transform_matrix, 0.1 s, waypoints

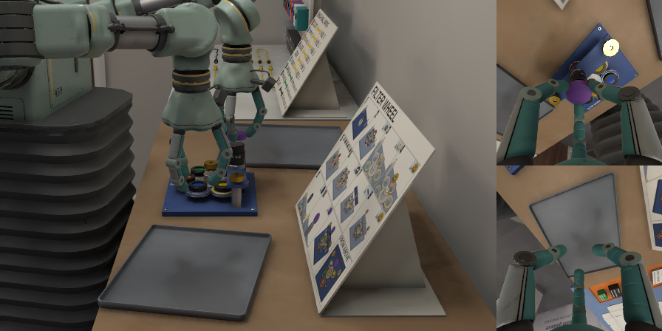R 457 -301 158, 0 0 -100, 69 -73 0, 46, tips 0 -31 146, 27 16 147, -27 15 146. L 465 17 143, 0 0 -100, -7 -100 0, 35, tips 0 25 146, 22 -13 146, -22 -13 146. Base. Camera 753 -1381 573, -17 93 -33, 98 19 1
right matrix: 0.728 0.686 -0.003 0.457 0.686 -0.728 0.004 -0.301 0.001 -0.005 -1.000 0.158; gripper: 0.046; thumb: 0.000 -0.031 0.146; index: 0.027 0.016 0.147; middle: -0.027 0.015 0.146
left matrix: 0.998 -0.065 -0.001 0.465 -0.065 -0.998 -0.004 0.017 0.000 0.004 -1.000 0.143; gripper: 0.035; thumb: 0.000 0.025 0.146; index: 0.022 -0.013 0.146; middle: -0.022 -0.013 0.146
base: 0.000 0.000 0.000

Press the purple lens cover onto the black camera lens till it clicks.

right matrix: 0.724 0.690 -0.001 0.457 0.690 -0.724 0.005 -0.301 0.002 -0.004 -1.000 0.158; gripper: 0.045; thumb: 0.000 -0.030 0.146; middle: -0.026 0.015 0.146
left matrix: 0.998 -0.066 0.004 0.464 -0.066 -0.998 -0.001 0.019 0.004 0.000 -1.000 0.136; gripper: 0.021; thumb: 0.000 0.014 0.142; index: 0.008 -0.005 0.140; middle: -0.009 -0.006 0.140
